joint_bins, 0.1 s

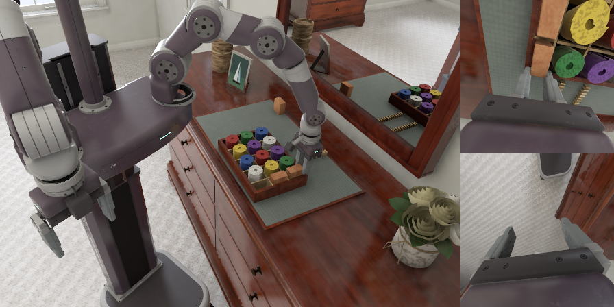R joints 16 -3 13 125 0 45 -16, 319 -262 361, 0 0 -100, 0 100 0, 94. L joints 36 40 51 60 -2 28 32, 401 440 78, -1 1 -100, -91 41 1, 28. Torso joints 948. Base. Camera 761 -384 877, -48 58 -65, 76 65 2

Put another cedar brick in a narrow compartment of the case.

128 128 128 128 128 128 128 255 128 130 128 127 128 128 128 60 128 128 128 128
